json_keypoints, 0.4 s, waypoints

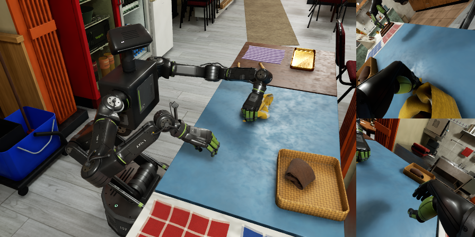R 482 -249 924, 18 26 -95, 95 21 24, 34, tips 15 22 124, 21 71 125, 4 71 125, -12 72 121, -27 74 109. L 570 160 815, 0 1 -100, 26 97 1, 0, tips 13 -56 120, 21 -46 124, 2 -48 124, -12 -47 121, -28 -49 109. Base. Camera 712 -1062 1661, -32 75 -58, 93 37 -3
{"right": {"points": [460.4, -280.6, 1038.2, 456.3, -254.9, 918.0, 507.8, -243.8, 930.8], "thumb": [15.3, 22.1, 124.2], "index": [20.9, 71.3, 125.5], "middle": [4.0, 71.3, 125.2], "ring": [-12.3, 72.1, 121.3], "little": [-27.4, 73.6, 108.9]}, "left": {"points": [569.6, 158.7, 934.5, 572.6, 169.8, 814.7, 567.4, 150.5, 814.4], "thumb": [12.6, -56.3, 120.0], "index": [21.3, -46.0, 124.1], "middle": [2.3, -47.9, 124.5], "ring": [-12.4, -47.0, 121.4], "little": [-28.1, -48.7, 109.4]}, "base": [0.0, 0.0, 0.000]}

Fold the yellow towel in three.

{"right": {"points": [460.6, -280.6, 1038.1, 456.5, -254.9, 917.9, 507.9, -243.8, 930.7], "thumb": [15.2, 22.2, 124.2], "index": [20.8, 71.8, 125.1], "middle": [3.8, 71.6, 125.2], "ring": [-12.3, 72.2, 121.2], "little": [-27.6, 73.9, 109.1]}, "left": {"points": [570.0, 159.6, 934.9, 572.6, 170.9, 815.0, 567.4, 151.6, 814.8], "thumb": [17.0, -57.7, 116.5], "index": [20.4, -46.7, 122.6], "middle": [3.5, -52.9, 123.4], "ring": [-13.4, -57.5, 122.4], "little": [-29.5, -59.7, 110.4]}, "base": [0.0, 0.1, 0.000]}
